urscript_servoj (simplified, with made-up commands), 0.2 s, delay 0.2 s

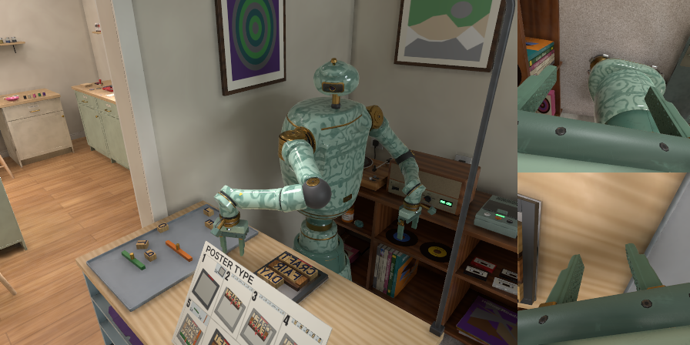R joints 91 27 107 124 72 97 54, 89 -561 923, 0 2 -100, -83 -56 -1, 53. L joints 25 43 -54 116 75 -110 92, 331 207 762, 0 0 -100, 0 -100 0, 110. Torso joints 339. Base. Camera 962 -1146 1711, -70 57 -42, 65 76 -4
right: servoj([1.5955, 0.4706, 1.8711, 2.1596, 1.2572, 1.6951, 0.9387])
right: rq_move(132)
left: servoj([0.4425, 0.7515, -0.9463, 2.0286, 1.3077, -1.9127, 1.6024])
left: rq_move(0)
set_torso([0.339])
set_base([0.000, 0.000, 0.0000])

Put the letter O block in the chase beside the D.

right: servoj([1.5681, 0.6039, 1.8825, 2.1303, 1.2523, 1.7132, 1.0653])
left: servoj([0.4427, 0.7508, -0.9467, 2.0273, 1.3075, -1.9132, 1.6023])
